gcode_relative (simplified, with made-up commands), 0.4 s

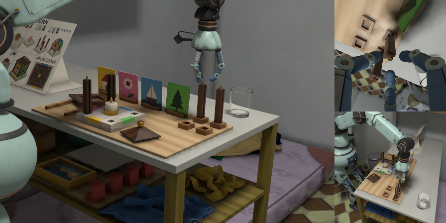R 617 -196 941, -1 -1 -100, 100 -1 -1, 35, tips 0 -25 147, 22 13 146, -22 13 147. Base. Camera -636 -1018 1298, 76 58 -30, 62 -78 4

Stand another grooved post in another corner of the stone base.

G91 G1 X0.1 Y0.3 Z-66.0 A0.0 B0.0 C0.0 S29.6
M100 (thumb) 0.0 5.1 0.0
M100 (index) -4.1 -2.0 0.0
M100 (middle) 5.2 -3.0 0.0
